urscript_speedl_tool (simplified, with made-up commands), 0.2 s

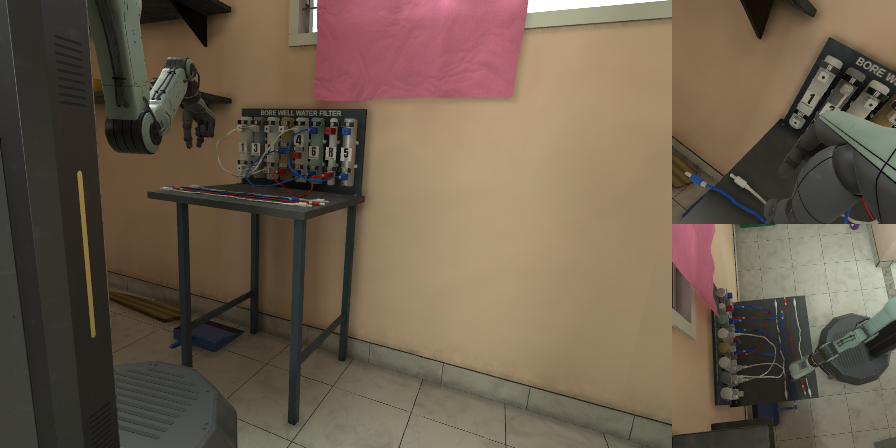R -500 -5 1297, -16 98 13, 27 -8 96, 18, tips 20 31 149, 20 82 150, 8 53 90, -13 49 80. Base. Camera 887, 1 20 98, 100 -5 0

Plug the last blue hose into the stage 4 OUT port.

speedl(in_tool([0.259, 0.083, 0.009, 0.13, 0.45, 0.20]), a=5)
rq_move(230)
set_thumb([0.004, 0.008, -0.010])
set_index([0.002, -0.019, -0.009])
set_middle([0.000, -0.001, -0.015])
set_ring([0.000, 0.002, -0.009])
set_base([0.000, 0.000, 0.00])
